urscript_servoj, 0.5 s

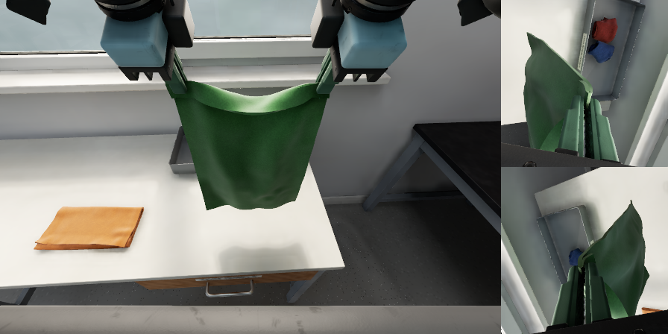R joints 138 33 -82 112 94 -97 -10, 453 -113 1241, 47 0 -88, -88 0 -47, 4. L joints 147 32 -93 111 -81 90 -11, 455 110 1241, 46 0 -89, 89 0 46, 4. Torso joints 463. Base. Head 0 48. Camera 156 0 1379, 67 0 -74, 0 -100 0
servoj([2.4135, 0.5721, -1.4353, 1.9570, 1.6392, -1.6968, -0.1828]) # right
rq_move(245) # right
servoj([2.5612, 0.5631, -1.6164, 1.9380, -1.4171, 1.5659, -0.1982]) # left
rq_move(245) # left
set_torso([0.463])
set_base([0.000, 0.000, 0.0000])
set_head([0.0005, 0.8371])

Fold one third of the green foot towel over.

servoj([2.4132, 0.5714, -1.4360, 1.9566, 1.6366, -1.6959, -0.1836]) # right
rq_move(252) # right
servoj([2.5608, 0.5639, -1.6170, 1.9384, -1.4197, 1.5647, -0.1983]) # left
rq_move(255) # left
set_base([0.028, 0.023, 0.0319])
set_head([0.0005, 0.8358])
